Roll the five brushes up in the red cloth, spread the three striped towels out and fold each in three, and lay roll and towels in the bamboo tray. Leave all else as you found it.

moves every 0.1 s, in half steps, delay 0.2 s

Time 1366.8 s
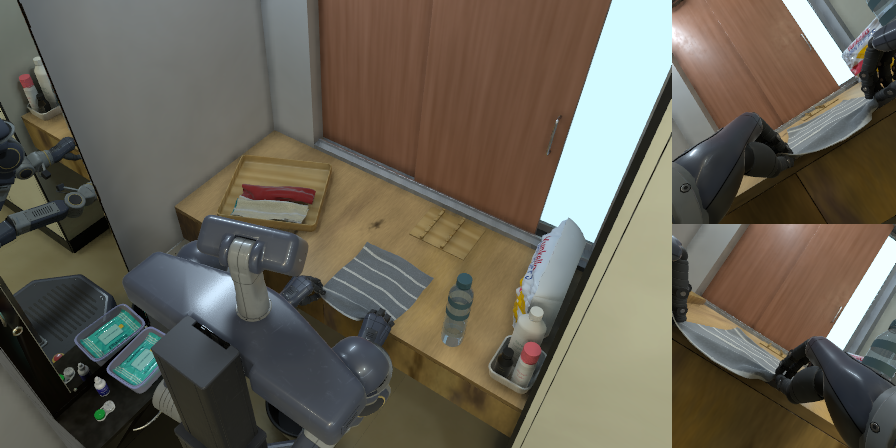C546 R522857495526566570532426559000t517546621i522559626m504555624r487551622l472553609e469831375 L482857520557567547454574451000t514462625i519450625m503451626r487453621l473451609e399830421

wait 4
R500500497503500500500
hold
R500500500500500500500
hold
hold
hold
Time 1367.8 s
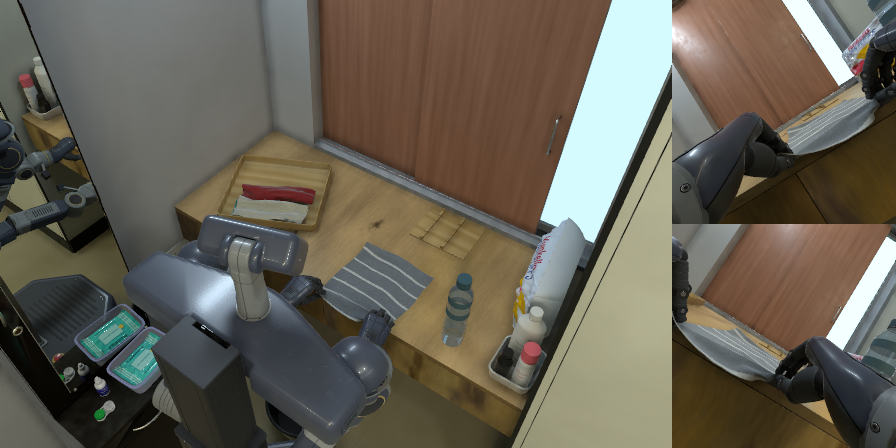C546 R522857495526566570532425558000t517546621i522559626m504555624r487551622l472553609e469831375 L482857521557567547454574451000t514462625i519450625m503451626r487453621l473451609e399830421

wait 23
R496500493 L497500494
R495500488 L495500491
R494498487499500501500 L495500491
R494498487 L495500491499500501500
R494500487 L493500490
R494500487 L493500490
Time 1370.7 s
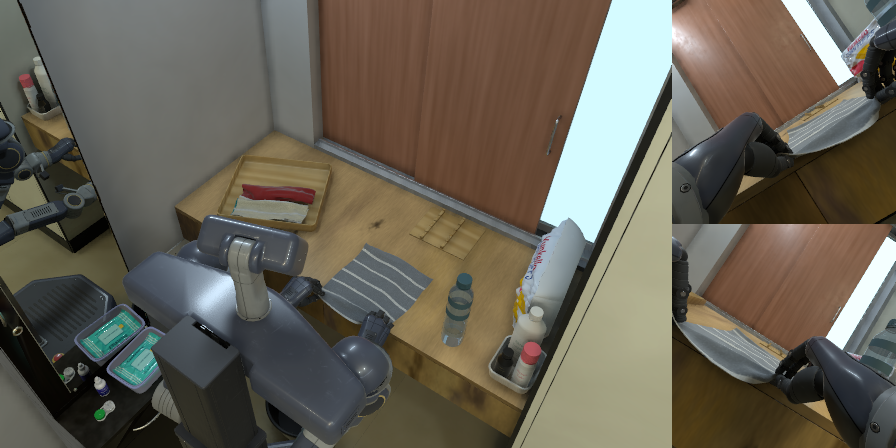C546 R521857494526566570533426558000t517546621i522559626m504555624r487551622l472553609e468830374 L481857519557567547454574451000t514462625i519450625m503451626r487453621l473451609e399829420

R493500490 L495500491
R493500490 L495500491499500501500
R495502491t500509496i499488496m500498499r500502500l500502500
R496502493501500499500t499496501i499496498m500503500r500507500l500506500
R496502496t498488503i499502499m500506501r500508499l500509500
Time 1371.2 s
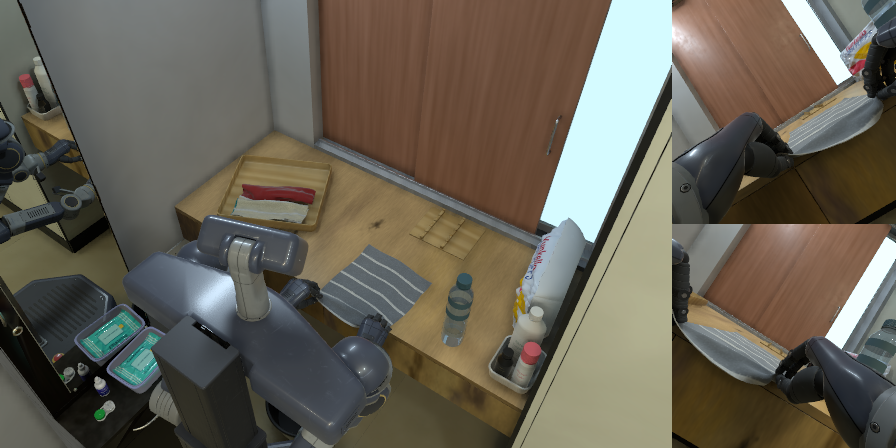C546 R519857490526567570533426559000t517546621i522559626m504555624r487551622l472553609e465827371 L479858517557569546453572450000t514462625i519450625m503451626r487453621l473451609e398827418

R497502497499500501500t498487503r500508500l499508500
R497500497493500504500t499484502i500507500m500507501r500508500l500507500
R497500497491500505500t500493501i500504501m500503500r500505501
R497498497493500504500t500493500i500507501m500507500r500507500l501508500
R497498497494500503500t500498500i500503500m500503500r500503500l500504500
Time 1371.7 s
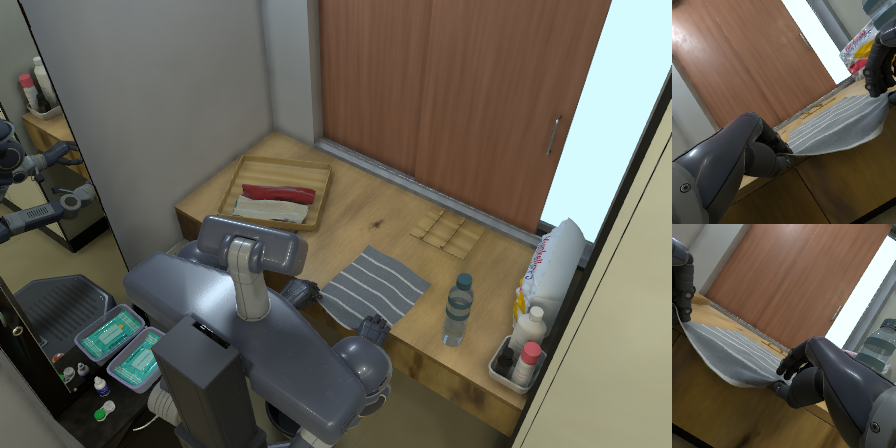C546 R518858489525568569533427560013t515533624i521561625m504561625r487561621l472563609e465827370 L479858517557569546453572450000t514462625i519450625m503451626r487453621l473451609e398827418

R496500496494500503500t500494500i500507500m500507500r500507500l500507500
R495498494496500504500t500498500i500502500m500502500r500502500l500502500
R495498494497500503500t500493500i500507500m500507500r500507500l500507500
R496500493t500497500i500502500m500502500r500502500l500503500
R496502493503500497500t500493500i500506500m500506500r500506500l500506500
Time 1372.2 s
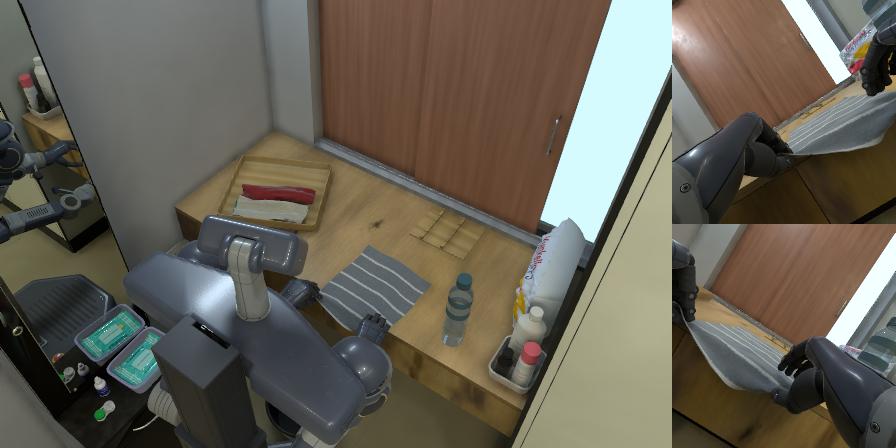C546 R517858488523573565536432564029t515525625i521569626m504569625r487570622l472571609e466827369 L479858517557569546453572450000t514462625i519450625m503451626r487453621l473451609e398827418

R495504491507500496500t500497500i500502500m500502500r500502500l500502500
R495506491509500495500t500495500i500505500m500506500r500506500l500505500
R495506491510500493500t500498500i500502500m500503500r500503500l500502500
R496506490512500495500t500495500i500505500m500505500r500505500l500505500e499496496
R498506491510500496500
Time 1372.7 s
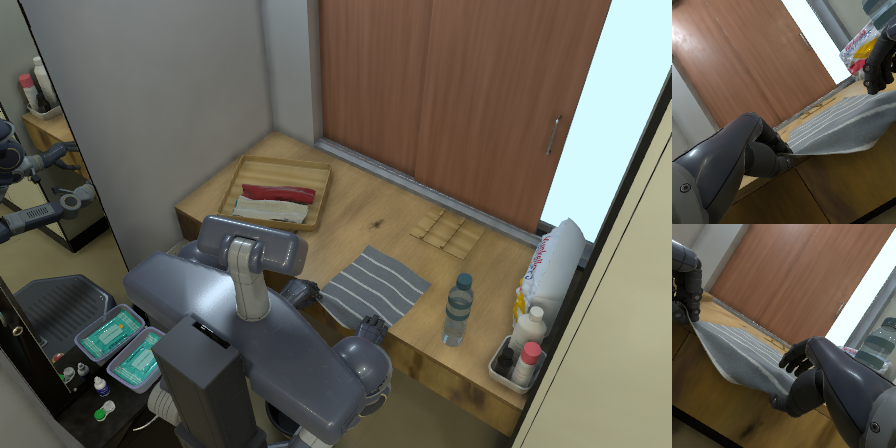C546 R516859486525569568534428561043t515518625i521576626m504576625r487577622l472578610e462824368 L479858517557569546453572450000t514462625i519450625m503451626r487453621l473451609e398827418

hold
hold
hold
hold
hold
hold
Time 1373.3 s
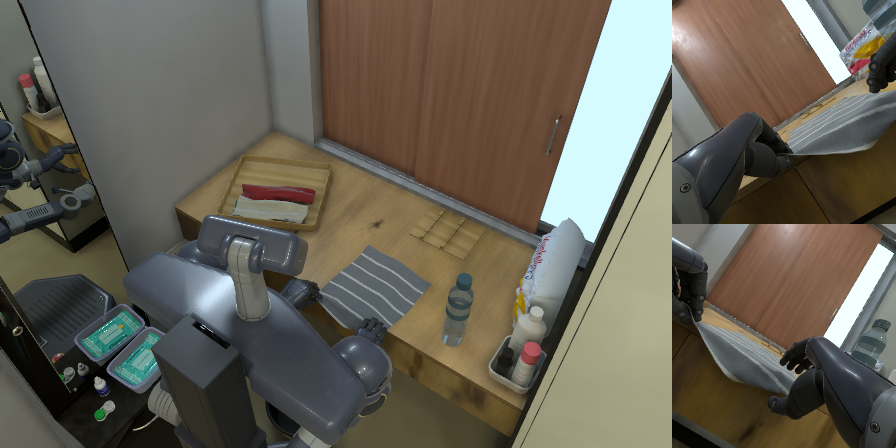C546 R515860485526565572532424557051t514514625i521580626m504580626r487580622l472582610e463824368 L479858517557569546453572450000t514462625i519450625m503451626r487453621l473451609e398827418

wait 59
R506486503497500500500
R511472506494500503500
R512468508493500504500
R512470508493500504500
R514472509494500503500
R516474515496500504500
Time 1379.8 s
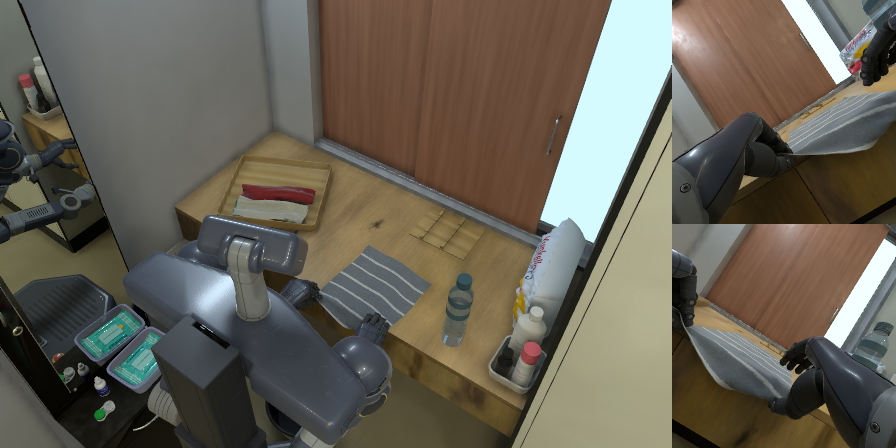C546 R517854487525568569533427560051t514514625i521580626m504580626r487580622l472582610e466825366 L479858517557569546453572450000t514462625i519450625m503451626r487453621l473451609e398827418

R519482521494500505500
R520490525493500504500
R523496528491500502500
R525500531491500505500
R525500534491500505500
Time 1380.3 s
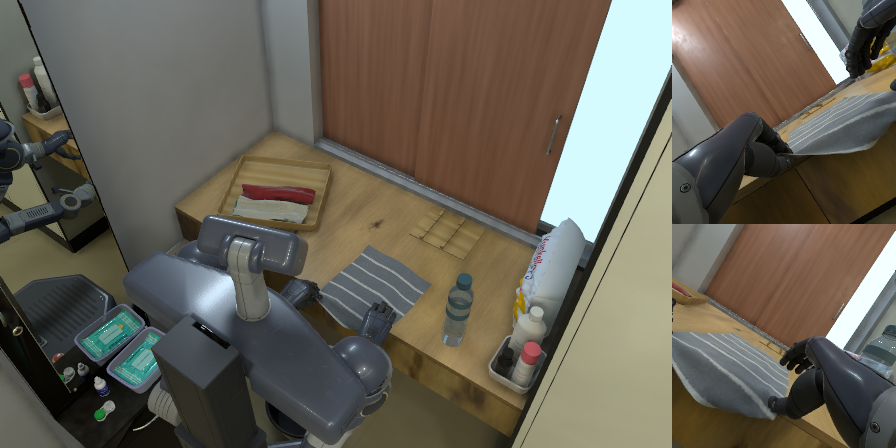C546 R522850492522573564536433565051t514514625i521580626m504580626r487580622l472582610e475832371 L479858517557569546453572450000t514462625i519450625m503451626r487453621l473451609e398827418

R524500532493500504500
R524502532493500504500
R523504531493500504500
R524508530493500504500
R520514528493500504500
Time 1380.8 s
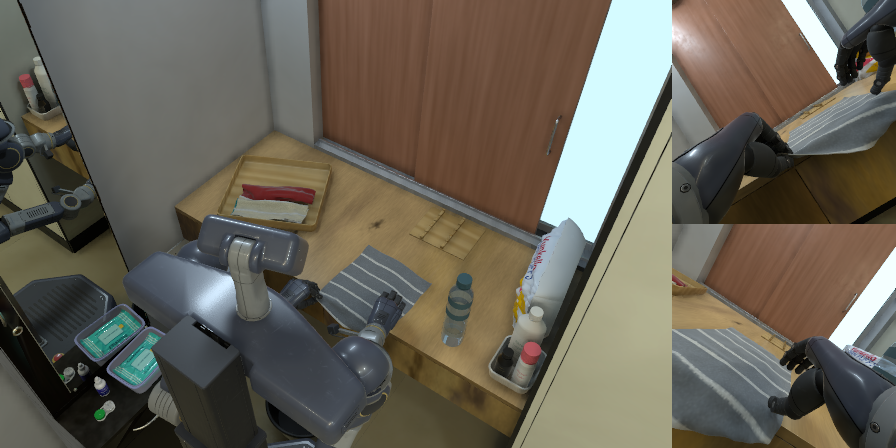C546 R529851501519579558539440570051t514514625i521580626m504580626r487580622l472582610e488840381 L479858517557569546453572450000t514462625i519450625m503451626r487453621l473451609e398827418

R513512518
R505508506
R501506501
R501506501t501499500
R504506504 L500500500
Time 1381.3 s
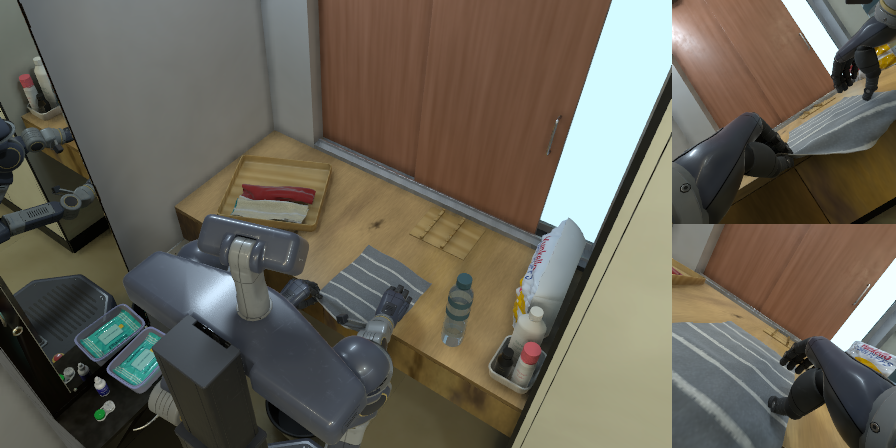C546 R533853506517582555540444572051t514514624i521580626m504580626r487580622l472582610e495842385 L479858517556569546453572450000t514462625i519450625m503451626r487453621l473451609e398827418

R507506510 L501500501
R508504512t500497500 L503498503
R509504510 L504498504
R509504510t499496500 L503498506
R509504510t499495500 L503500503
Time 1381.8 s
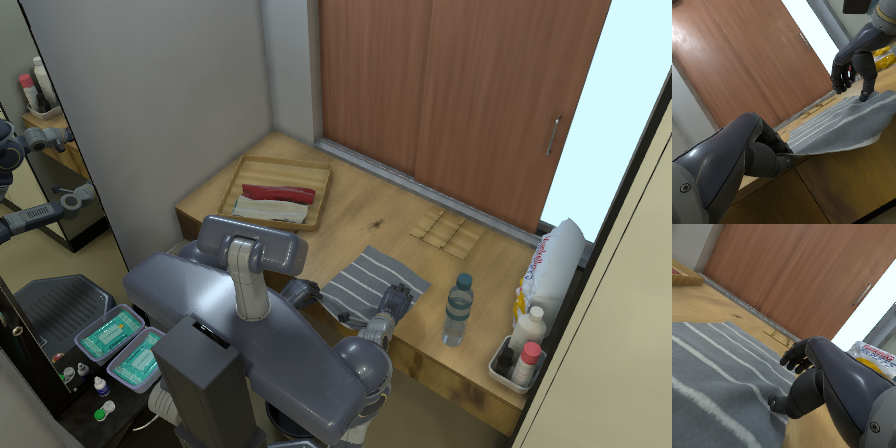C546 R534854509517582555540444572049t516516624i521580626m504580626r487580622l472582610e499842387 L480857517557569546453572450000t514462625i519450625m503451626r487453621l473451609e398827418

R509504510 L503500503
R509504510 L504498504
R508504512t498496501 L504498504
R508504512t498496501 L504498504
R509506510 L504498504
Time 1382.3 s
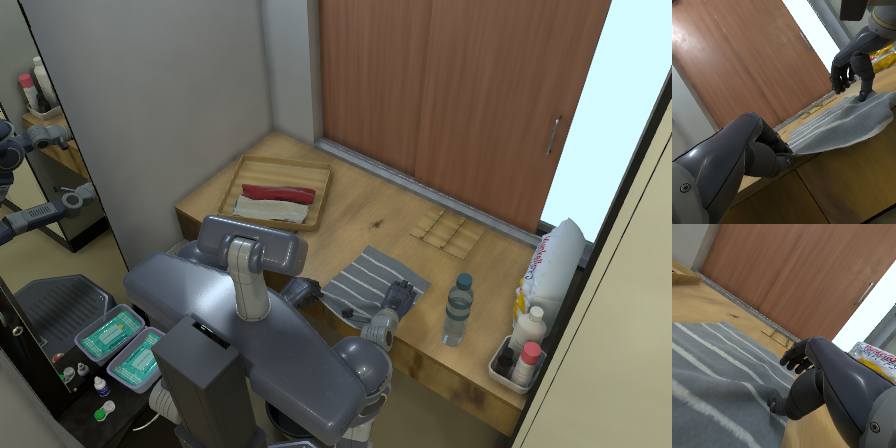C546 R537854512517582555540443572051t516514624i521580626m504580626r487580622l472582610e504843390 L480857519557569546453572450000t514462625i519450625m503451626r487453621l473451609e398829420

R509506510 L503500503
R509506510t498495500 L503500503
R509506510
R507506507
hold
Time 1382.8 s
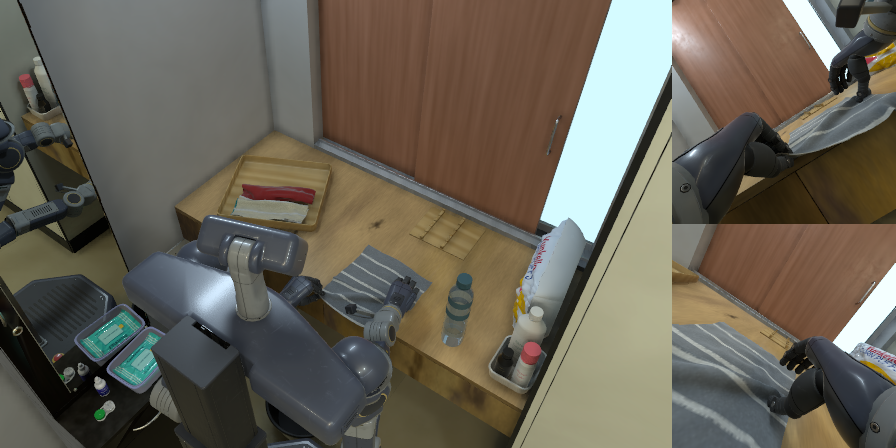C546 R539853515517582555540444572051t515514625i521580626m504580626r487580622l472582610e509843393 L481857520557569546453572450000t514462625i519450625m503451626r487453621l473451609e398829421

Rt498496500
hold
hold
hold
hold
hold
hold
hold
hold
hold
Rt498495499
hold
hold
hold
hold
Rt498496501
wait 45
R500504497t498497500i500499500m500499500r500499500
R497496494t500501500i500498500r500494500l500494500
R495488491t500510499i500494499m500497499
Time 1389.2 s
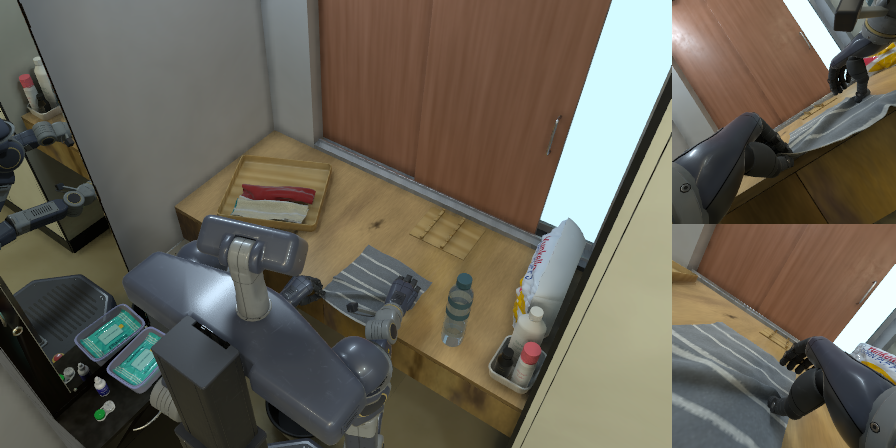C546 R540853516517582555540444572051t515514624i521580626m504580626r487580622l472582610e509843393 L481857520557569546453572450000t514462625i519450625m503451626r487453621l473451609e398829421

R489480485t501504500i500498500m500499500
R484480479t501513498i500493499m500495499r500496500l500497500
R477484469503500497500t500497500i500501500m500499500r500503500l500503500 L499498499
R472490460507500496500
R467492454509500495500
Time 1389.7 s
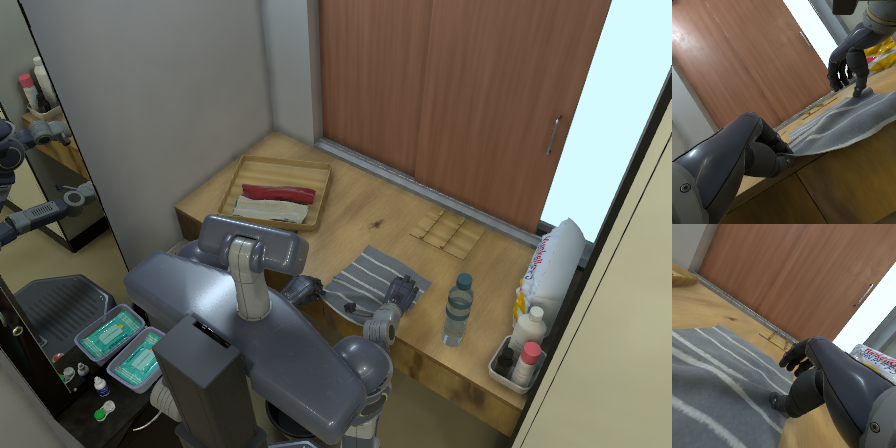C546 R537850512517582555540443572037t515523624i521573625m504576625r487573622l472576610e503843389 L481857520557569546453572450000t514462625i519450625m503451626r487453621l473451609e398829421

R464494449507500496500
R460496447507500496500
R461498449509500495500
R464500451509500495500
R468504456507500496500
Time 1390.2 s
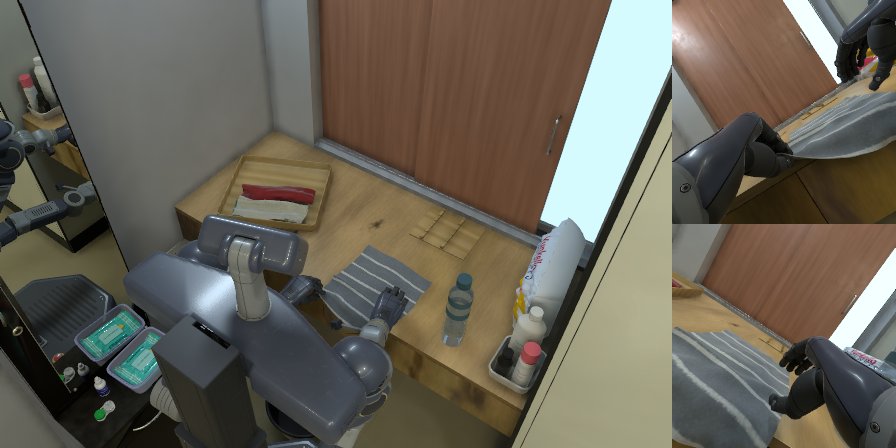C546 R527848499521577561537436567045t515517624i521576625m504577625r487578622l472579610e481836376 L481857520557569546453572450000t514462625i519450625m503451626r487453621l473451609e398829422

R474512462507500496500
R478518466510500496500
R481524474512500495500
R485528481509500495500
R491530487507500496500
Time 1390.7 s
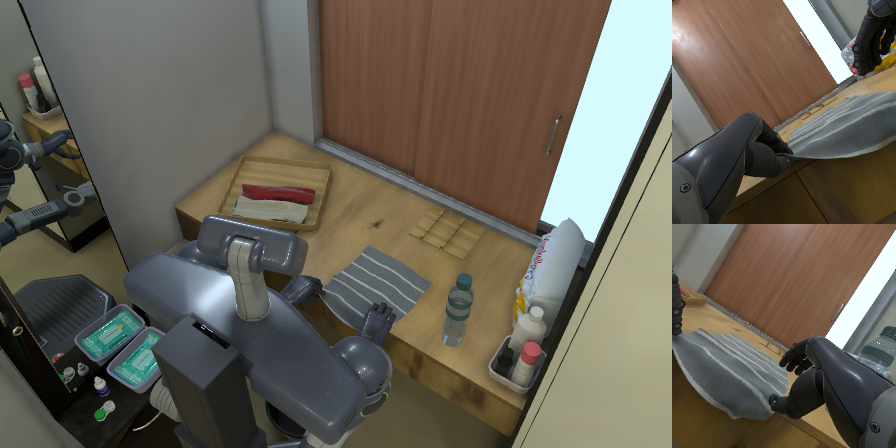C546 R520851488524570567534429562045t515517624i521576625m504577625r487578622l472579610e468827367 L481857520557569546453572450000t514462625i519450625m503451626r487453621l473451609e398829422

R493530493507500496500
R497530494506500497500
R499530496506500497500
R499518499
hold
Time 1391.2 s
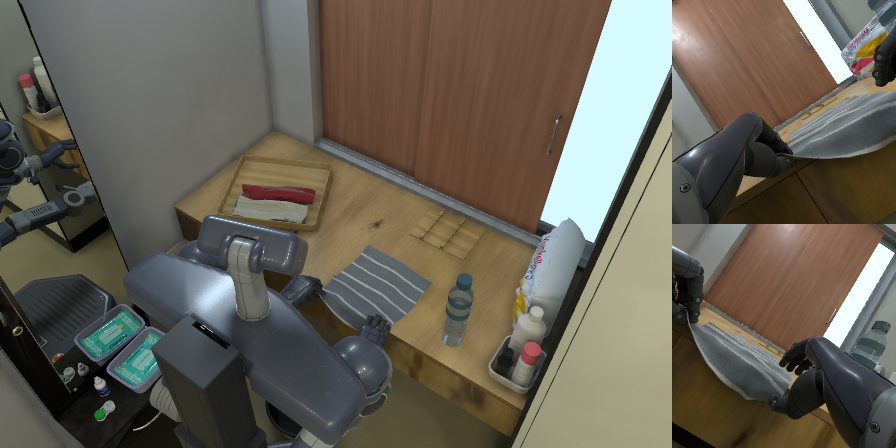C546 R518859486527564572532424556045t515517624i521576625m504577625r487578622l472579610e465825368 L481857520557569546453572450000t514462625i519450625m503451626r487453621l473451609e398829422

hold
hold
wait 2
R503486500497500503500
R506470503494502503500
R507464505494502503500
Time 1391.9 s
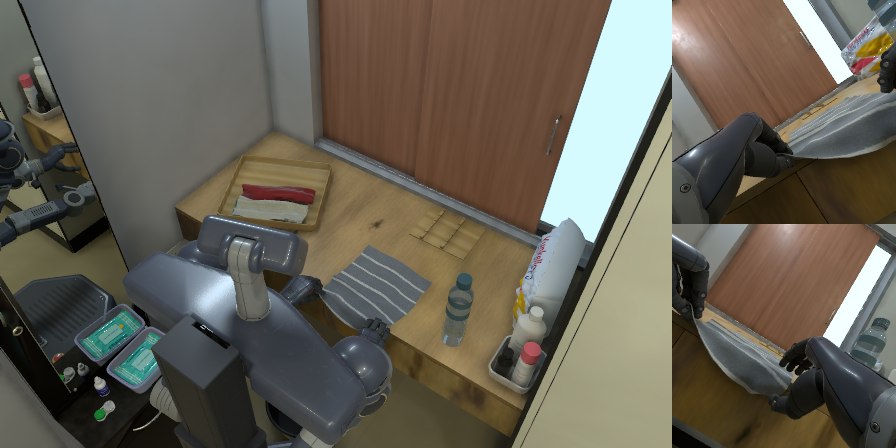C546 R518859486527564572532424556045t515517624i521576625m504577625r487578622l472579610e465825368 L481857520557569546453572450000t514462625i519450625m503451626r487453621l473451609e398829422

R507466505493502504500
R508468509493500504500
R512470513494500503500
R519476521496502504500
R523482531494504505500
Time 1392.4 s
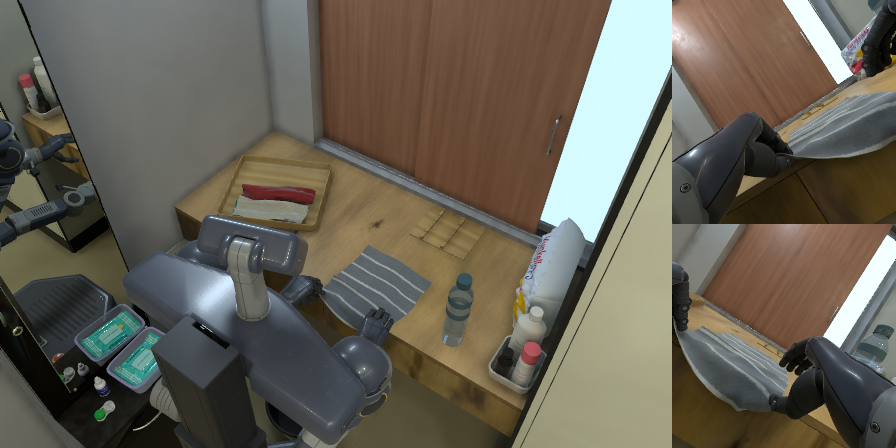C546 R520850488525570567535429561045t515517624i521576625m504577625r487578622l472579610e468827368 L481857520557569546453572450000t514462625i519450625m503451626r487453621l473451609e398829422

R529486538493504504500
R532490541493502504500
R530490543493502504500
R532490541493502504500
R532490541494502505500
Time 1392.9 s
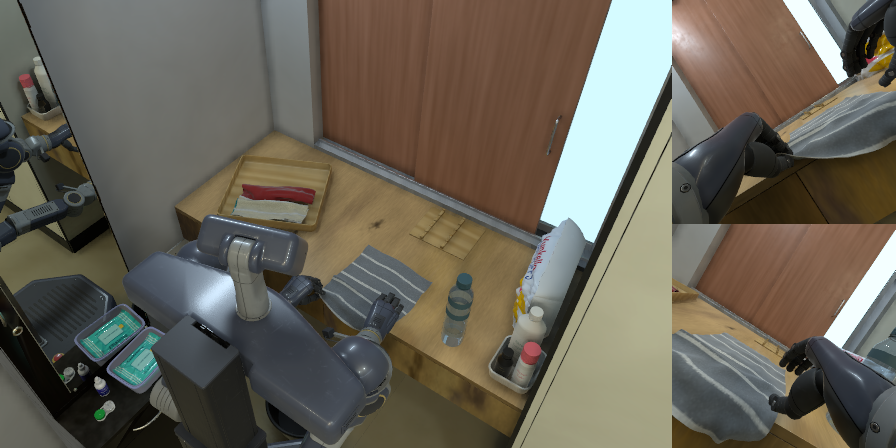C546 R528847499524575562539434564045t515517624i521576625m504577625r487578622l472579610e477836379 L481857520556569546453572450000t514462625i519450625m503451626r487453621l473451609e398829422

R530490543496502504500
R529492541494502503500
R529494538493502504500
R532500536494504503500
R534504537497504503500
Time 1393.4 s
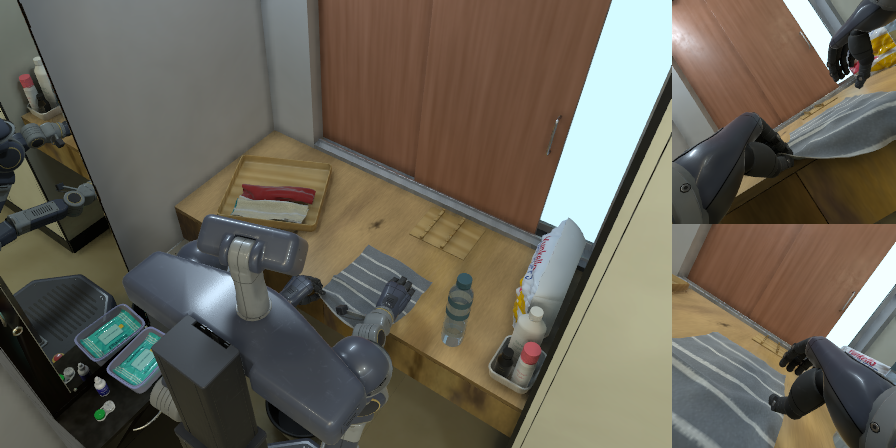C546 R536845510522580556543441568045t515517624i521576625m504577625r487578622l472579610e502843390 L481857520557569546453572450000t514462626i519450625m503451626r487453621l473451609e398829422

R529502541
R529502541499500501500
R529504541497502503500
R529504541497502503500
R531504540
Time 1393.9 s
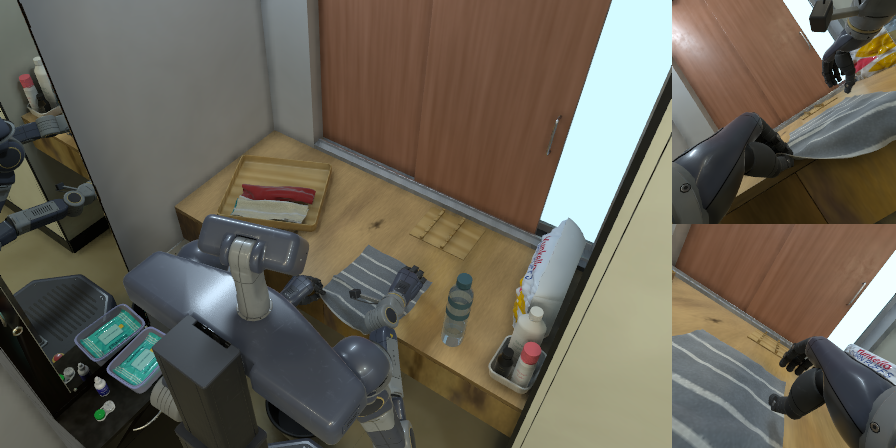C546 R545847520522582553546443568045t515517624i521576625m504577625r487578622l472579610e527840397 L481857520556569546453572450000t514462626i519450625m503451626r487453621l473451609e398829422

R531506540499502501500e542474540
R529508538497502503500
R528510537496502501500
R524516532
R520520528
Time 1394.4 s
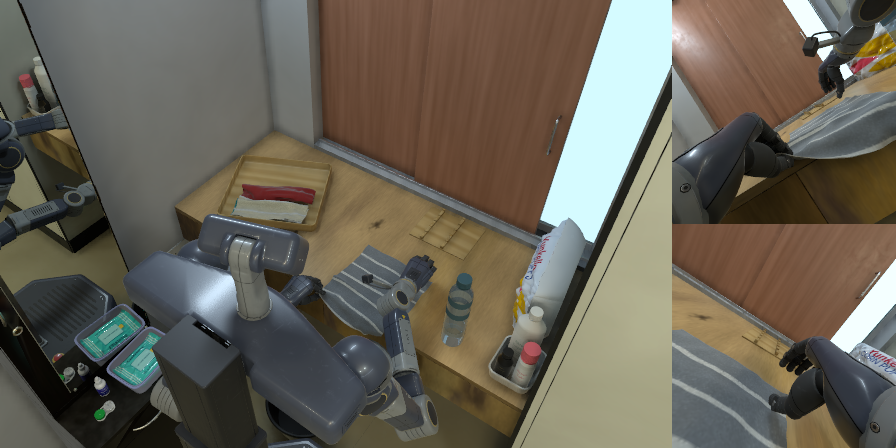C546 R554849533521584550548447570045t515517624i521576625m504577625r487578622l472579610e541832411 L481857520556569546453572450000t514462626i519450625m503451626r487453621l473451609e398829421

R513516518
R505510506
R501506501
R501506501
R503504506
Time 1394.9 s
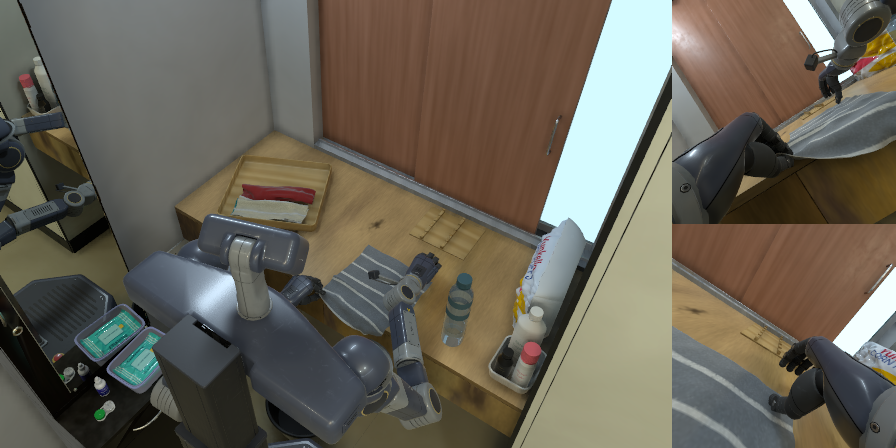C546 R557854538521584550548447570045t515517624i521576625m504577625r487578622l472579610e542830415 L481857520556569546453572450000t514462626i519450625m503451626r487453621l473451609e398829421

R505500509
R507500510 L500500500
R508500512 L501500501
R508500512 L503498503
R508500512t500499501 L503496503
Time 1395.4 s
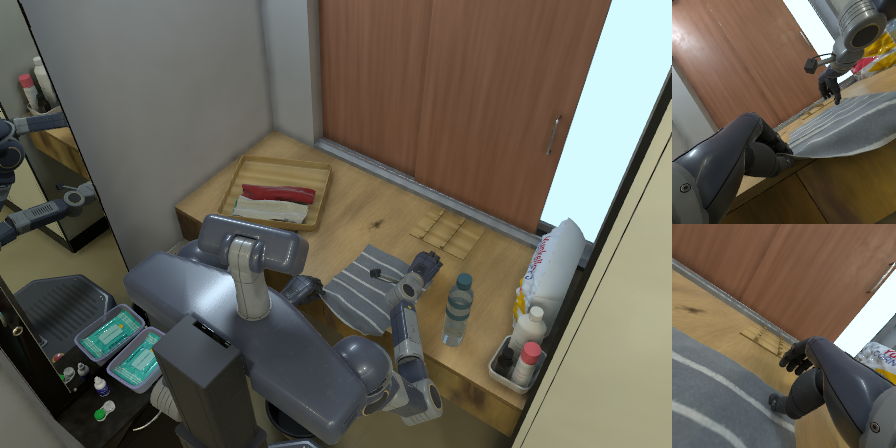C546 R559854540521584550548447570044t515517624i521576625m504577625r487578622l472579610e542829418 L482857520557569546453572450000t514462626i519450625m503451626r487453621l473451609e398829422

R508500512 L503498503
R508500512 L503498503
R508500512 L503498503
R508500512 L503498503
R506500513 L503498503
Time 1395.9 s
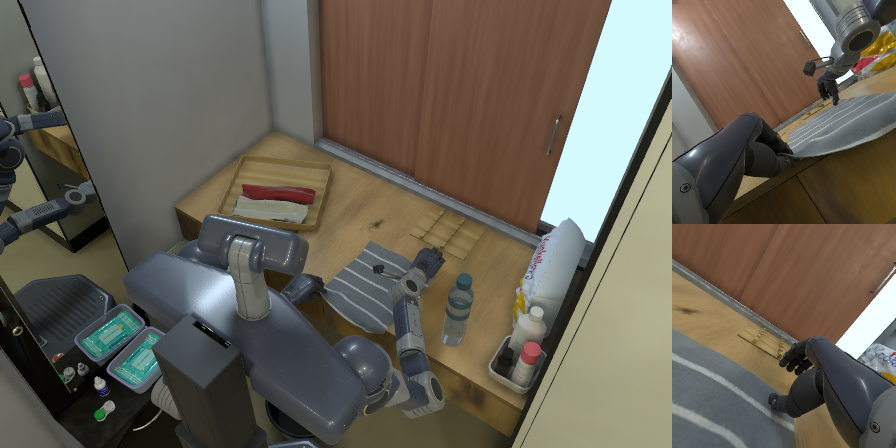C546 R561854544521584550548447570044t515518625i521576625m504577625r487578622l472579610e543827421 L483857521557569546453572450000t514462626i519450625m503451626r487453621l473451609e398830423

R506500513t499498500 L503496506
R508500512
R508500512t499497500 L503498503
R508500512
R508500512 L503498500
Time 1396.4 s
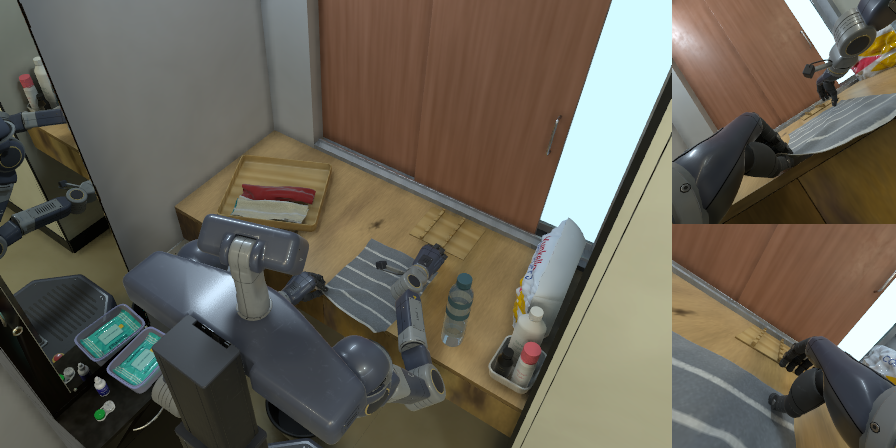C546 R563854548521584550548447570044t515517625i521576625m504577625r487578622l472579610e544824425 L483856523557569546453572450000t514462626i519450625m503451626r487453621l473451609e398831425

R505502506
R501502501 L500498500
hold
hold
R500490497e507496499
R500480497e511494498
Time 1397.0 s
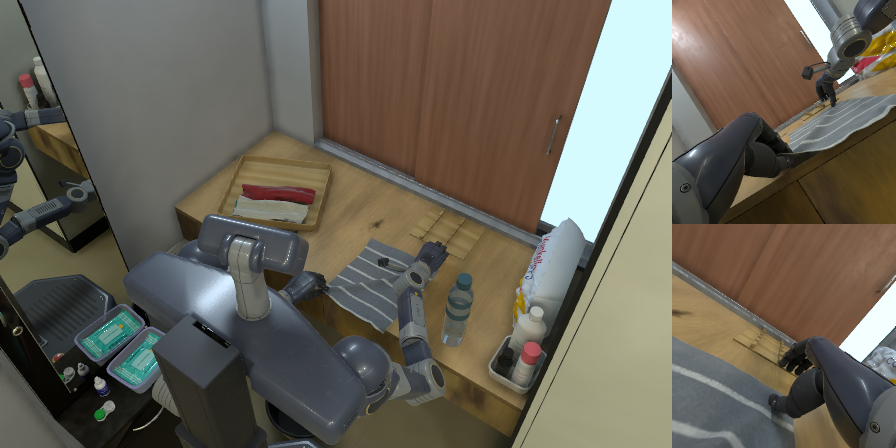C546 R565854550521584550548447570045t515517624i521576625m504577625r487578622l472579610e544823427 L484856523557569546453572450000t514462626i519450625m503451626r487453621l473451609e397831426

R497472497t500500499e510494499
R496472496t500501499
R499482496t500501500
hold
hold
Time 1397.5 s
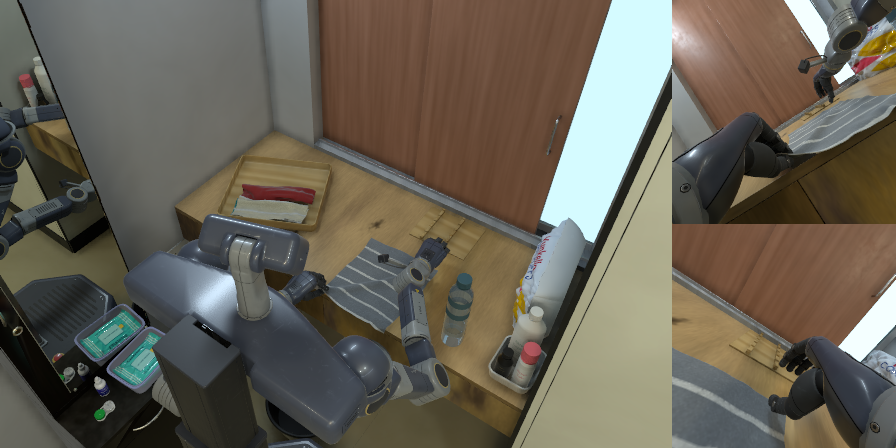C546 R564849549521584550548447569045t515516624i521576625m504577625r487578622l472579610e547822426 L484856523557569546453572450000t514462626i519450625m503451626r487453621l473451609e397831426

Rt500501500
R496496496
R484488482
R473480468
R468478459
R467482457
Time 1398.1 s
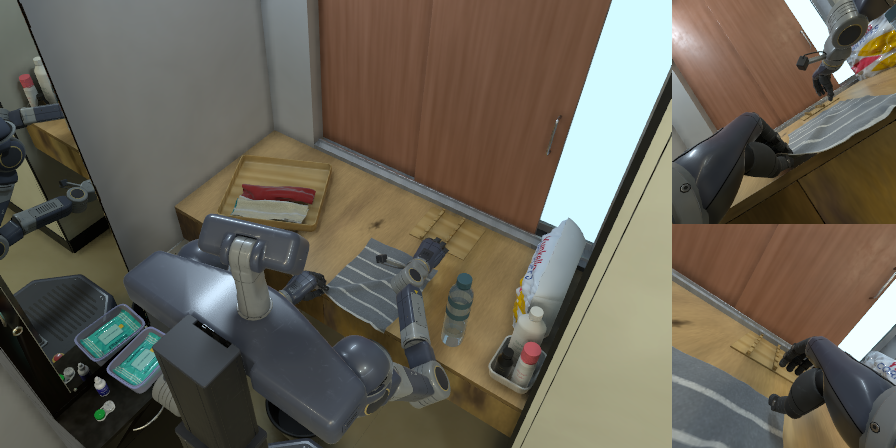C546 R562847547521584550548447570045t515517624i521576625m504577625r487578622l472579610e546823425 L484856523557569546453572450000t514462626i519450625m503451626r487453621l473451609e397831426

R467488454501500499500e489522461
R464492451504498499500e485526457
R461496449
R461500449501498499500
R461500449503498497500
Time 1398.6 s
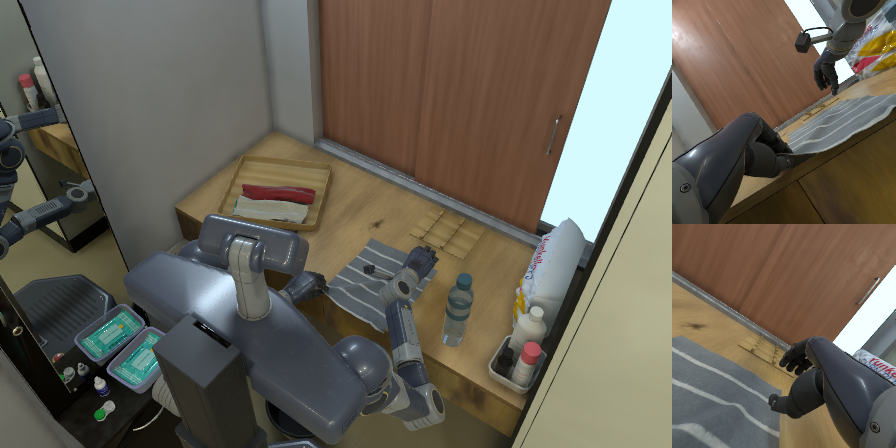C546 R552843533521583552547445569045t515517624i521576625m504577625r487578622l472579610e542832412 L484856523557569546453572450000t514462626i519450625m503451626r487453621l473451609e397832426

R460500447503498497500
R460500447503498497500
R461500449e442524450
R461502449501498499500e427522450
R464502451503498497500
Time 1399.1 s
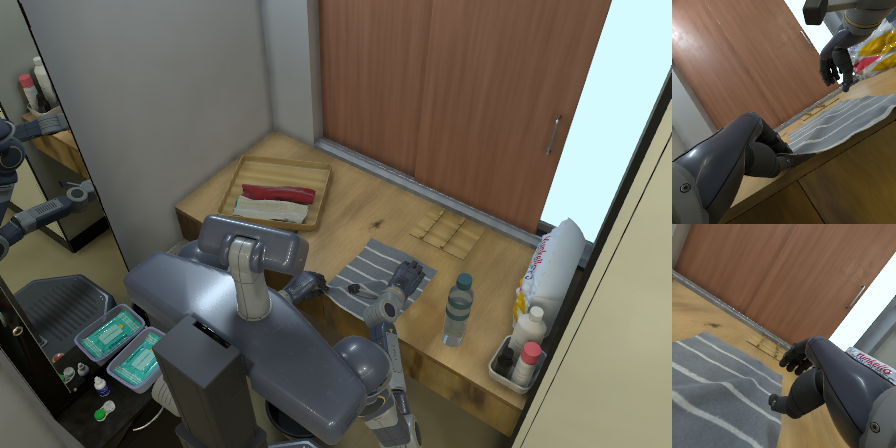C546 R541844519522581554545442568045t515517624i521576625m504577625r487578622l472579610e527840398 L484856523557569546453572450000t514462626i519450625m503451626r487453621l473451609e397832426

R477498472
R492496491e466502495
Re483500502
R492504488501498501500t500503500i500499500r500498500l500498500
R476504468504498499500t501509499i500496500m500498500e380496474
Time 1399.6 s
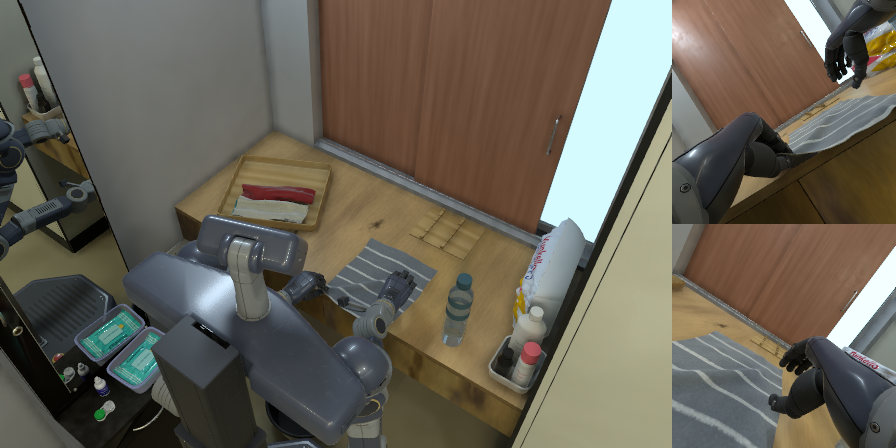C546 R536843512523580556544441568045t515517624i521576625m504577625r487578622l472579610e511843391 L484856523556569546453572450000t514462626i519450625m503451626r487453621l473451609e397832426

R466504453509498495500t500504500i500498500m500499500e349480464
R460508450509498495500t500499500i500500501
R464510449509500495500i500502500
R466512447506498495500
R466512450506498495500
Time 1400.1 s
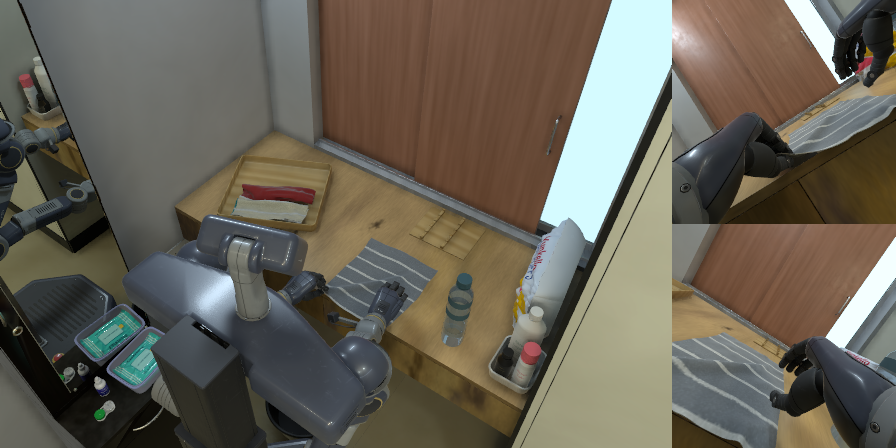C546 R529845503524576561541436565039t515521624i521575626m504575625r487576622l472578610e483839384 L484856523557569546453572450000t514462626i519450625m503451626r487453621l473451609e397832426

R468514456507498496500t500499500
R475512466506498497500
R487506482
R499502496501500499500
hold
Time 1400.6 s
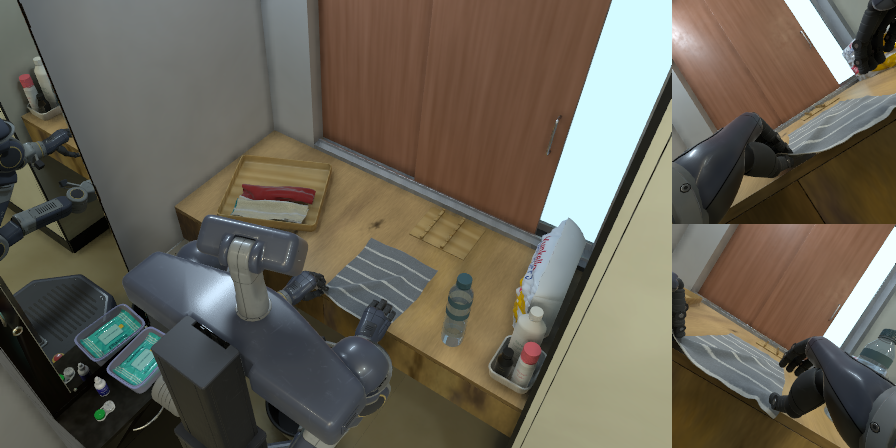C546 R520848491526571565537430561042t515518624i521575625m504575625r487576622l472578610e467828371 L484856523557569546453572450000t514462626i519450625m503451626r487453621l473451609e397832426

R500500500e507504496
Re512504495
hold
hold
Re513506494
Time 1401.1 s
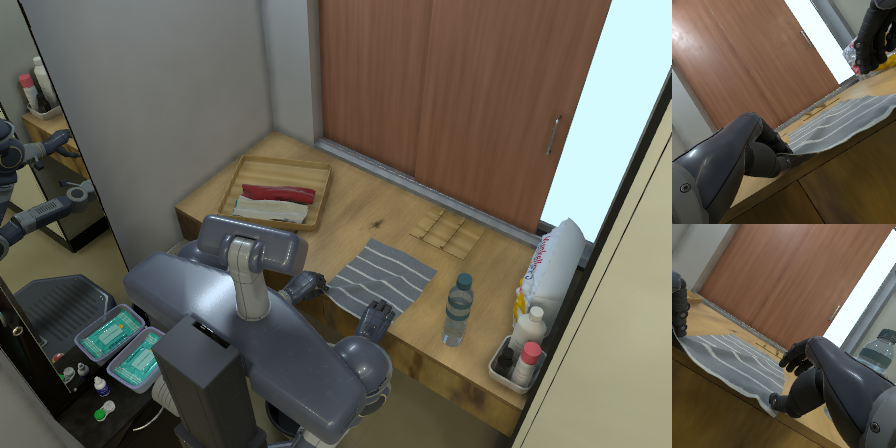C546 R521848492526571566537430561042t515518624i521575625m504575625r487576622l472578610e468828371 L484856523556569546453572450000t514462626i519450625m503451626r487453621l473451609e397831426

hold
Re523510490
Re532512487
Re536512486
Re542512486
